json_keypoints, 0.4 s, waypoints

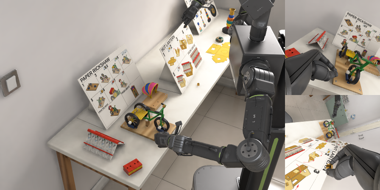R 318 -518 1101, 40 -15 -91, 35 94 0, 4, tips 12 28 104, 13 51 105, 6 38 54, -8 35 48, -18 35 44. L 429 187 902, -14 -86 -49, -98 3 21, 0, tips 12 -35 104, 14 -44 106, 6 -37 57, -8 -35 51, -18 -34 46. Base. Camera 450 1330 1984, 5 -80 -60, -100 -6 0
{"right": {"points": [270.2, -500.0, 1209.4, 313.6, -529.0, 1100.7, 321.8, -506.8, 1100.6], "thumb": [12.4, 28.3, 104.2], "index": [12.9, 51.4, 105.4], "middle": [5.5, 37.7, 54.1], "ring": [-8.0, 35.1, 48.4], "little": [-18.3, 34.7, 43.5]}, "left": {"points": [445.3, 290.5, 960.8, 419.3, 187.2, 904.6, 438.8, 186.5, 900.3], "thumb": [12.2, -35.0, 104.4], "index": [13.8, -44.1, 105.7], "middle": [5.6, -37.0, 57.2], "ring": [-8.4, -34.9, 50.8], "little": [-18.1, -34.1, 46.0]}, "base": [0.0, 0.0, 0.000]}

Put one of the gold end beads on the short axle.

{"right": {"points": [269.6, -499.2, 1210.0, 313.5, -526.6, 1101.3, 320.5, -507.8, 1101.2], "thumb": [12.7, 36.3, 101.9], "index": [13.9, 44.3, 102.7], "middle": [5.5, 37.7, 54.2], "ring": [-8.1, 35.2, 48.4], "little": [-18.2, 34.7, 43.4]}, "left": {"points": [444.6, 291.1, 960.9, 418.6, 187.8, 904.7, 438.3, 187.2, 900.4], "thumb": [13.4, -39.5, 102.6], "index": [14.3, -40.9, 104.6], "middle": [5.6, -37.0, 57.1], "ring": [-8.5, -35.0, 50.7], "little": [-17.8, -34.2, 45.9]}, "base": [9.6, 67.2, -0.227]}
